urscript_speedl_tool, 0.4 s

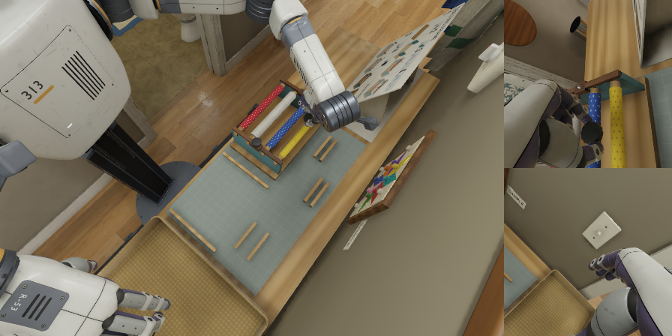R -178 366 -26, 0 100 0, 90 0 -44, 96, tips 15 -12 123, 21 106 124, 4 106 125, -13 107 122, -28 104 102. L 162 646 417, -25 97 5, -19 0 -98, 13, tips 15 -29 124, 15 -68 125, 7 -45 63, -10 -43 56, -22 -42 51. Base. Camera 802, -2 93 37, 100 2 0

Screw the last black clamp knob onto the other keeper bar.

speedl(in_tool([0.000, 0.000, 0.000, 0.00, 0.00, 0.00]), a=5) # right
rq_move(0) # right
set_thumb([0.000, 0.000, 0.000]) # right
set_index([0.000, 0.000, 0.000]) # right
set_middle([0.000, 0.000, 0.000]) # right
set_ring([0.000, 0.000, 0.000]) # right
set_little([0.000, 0.000, 0.000]) # right
speedl(in_tool([-0.027, -0.172, -0.044, -0.19, 0.41, -1.23]), a=5) # left
rq_move(255) # left
set_thumb([0.000, 0.000, 0.000]) # left
set_index([0.000, 0.000, 0.000]) # left
set_middle([0.000, 0.000, 0.000]) # left
set_ring([0.000, 0.000, 0.000]) # left
set_little([0.000, 0.000, 0.000]) # left
set_base([0.000, 0.000, 0.000])
